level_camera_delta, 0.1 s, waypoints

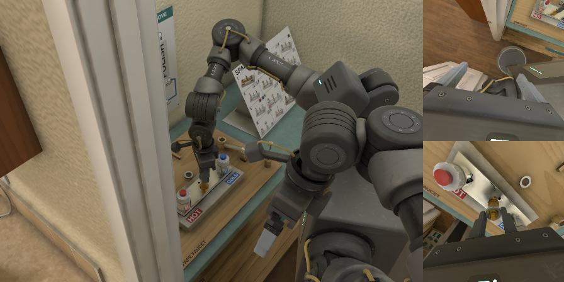R -29 1010 897, 0 100 0, -28 0 96, 32. L 109 575 400, -21 98 2, 55 10 83, 110. Base. Camera 1129, 0 69 72, 100 0 0

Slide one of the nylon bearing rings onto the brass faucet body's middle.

R500509500500500500491 L501500500500500499500 B500500500
